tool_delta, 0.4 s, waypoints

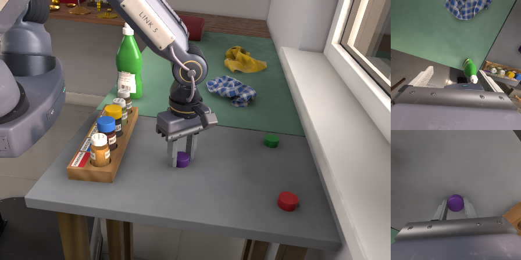R 5 444 609, 0 100 0, -80 0 -61, 37. L -99 148 1034, 0 100 0, 13 0 -99, 110. Base. Camera 1259, 4 52 86, 100 -8 0

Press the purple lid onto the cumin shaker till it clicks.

R464503477500500498490 L500500500500500500500 B500500500
